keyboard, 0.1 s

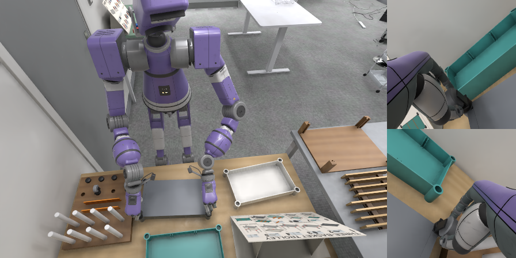R -261 930 259, -12 99 -1, 3 -1 -100, 18, tips 16 24 124, 15 70 124, 6 45 63, -10 43 56. L 69 927 272, 13 92 -37, -3 37 93, 17, tips 16 -25 124, 15 -71 125, 6 -45 63, -10 -43 56. Base. Camera 989, 0 77 63, 100 0 0

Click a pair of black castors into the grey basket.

R> x15 L> f3 x15
